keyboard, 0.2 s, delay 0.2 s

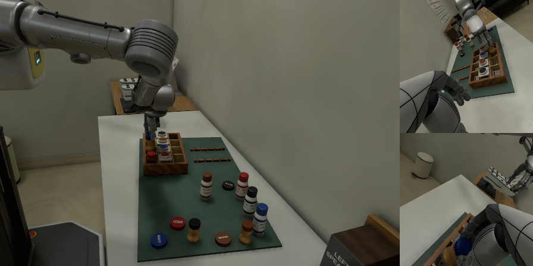R -163 505 1003, 0 100 0, -39 0 92, 23, tips 15 30 134, 25 70 135, 6 68 135, -11 46 60. L -210 425 1369, 0 100 0, -64 0 77, 60, tips 12 -13 134, 26 -89 136, 7 -89 135, -11 -44 71. Base. Camera 636, 3 43 90, 100 -7 0

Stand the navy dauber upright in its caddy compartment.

R> d2 f9 w1 i2 x15 middle 1 1 1
